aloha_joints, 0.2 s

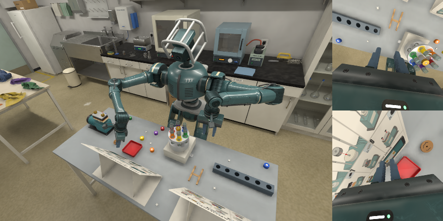R joints 94 36 -102 89 -107 82 -85, 566 -223 173, 27 -23 -94, -64 -77 1, 14. L joints 128 65 -110 119 -69 96 -123, 367 278 315, 0 0 -100, 7 -100 0, 36. Torso joints 384. Base. Camera 956 414 943, -65 -43 -63, -49 87 -8
[2.236, 1.136, -1.913, 2.079, -1.209, 1.674, -2.155, 0.33, 1.644, 0.629, -1.779, 1.545, -1.871, 1.436, -1.492, 0.12, 0.384, 0.000, 0.000, 0.000]

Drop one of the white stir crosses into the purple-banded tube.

[2.213, 1.113, -1.913, 2.065, -1.236, 1.644, -2.162, 0.26, 1.651, 0.634, -1.777, 1.585, -1.872, 1.439, -1.494, 0.10, 0.384, 0.000, 0.000, 0.000]
